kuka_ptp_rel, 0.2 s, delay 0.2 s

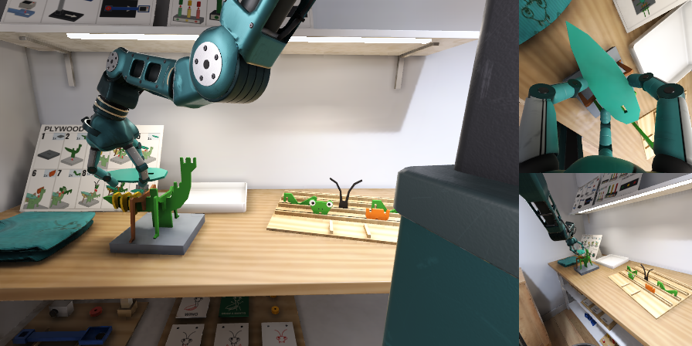R joints -44 33 69 18 -76 110, 488 373 921, 35 -12 -93, 26 -94 21, 65, tips 0 -37 151, 39 23 152, -35 20 151. Torso joints 762. Base. Camera -142 180 1073, 95 -18 -24, -19 -98 0

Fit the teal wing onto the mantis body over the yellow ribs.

PTP_REL {A1 -0.01, A2 0.07, A3 0.33, A4 -0.03, A5 -0.38, A6 0.14}
GRIP(50.0)
SET_thumb({thumb_x 0.0, thumb_y -0.1, thumb_z 0.2})
SET_index({index_x 1.0, index_y 0.0, index_z 0.0})
SET_torso({t1 -3.5})
